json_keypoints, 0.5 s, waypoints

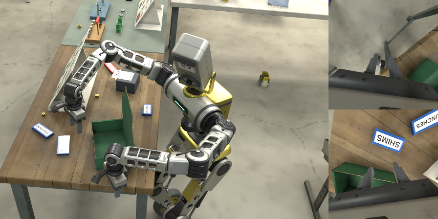R 515 -227 980, 0 0 -100, 15 -99 0, 54. L 520 183 984, 0 0 -100, -5 -100 0, 30. Base. Camera 923 1031 2199, -44 -62 -65, -85 53 7
{"right": {"points": [515.2, -227.6, 1099.7, 510.0, -190.8, 979.8, 520.9, -264.2, 979.7]}, "left": {"points": [520.5, 183.7, 1104.2, 519.2, 158.3, 984.3, 521.6, 208.4, 984.2]}, "base": [0.0, 0.0, 0.000]}

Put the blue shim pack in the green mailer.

{"right": {"points": [556.3, -245.1, 1074.8, 521.5, -210.7, 954.9, 590.4, -279.2, 954.7]}, "left": {"points": [520.7, 183.6, 1104.1, 519.3, 158.2, 984.2, 521.8, 208.3, 984.1]}, "base": [0.0, -0.1, 0.000]}
